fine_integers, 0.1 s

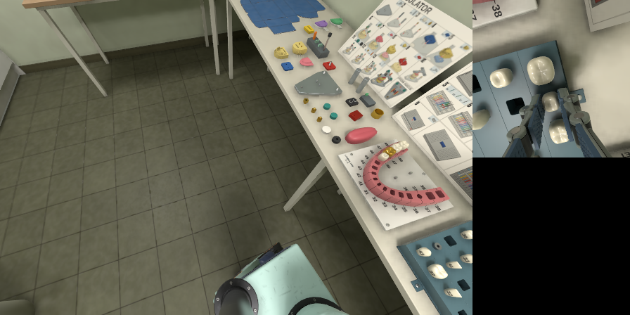R 586 -114 59, 0 0 -100, 97 -23 0, 21. Base. Camera -47 192 614, 24 43 -87, 87 -49 0
58564,-11437,5886,-24604,-19504,62,2135,0,0,0

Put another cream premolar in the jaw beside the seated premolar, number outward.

58566,-11437,6396,-24606,-19507,52,1600,-1,-17,-2
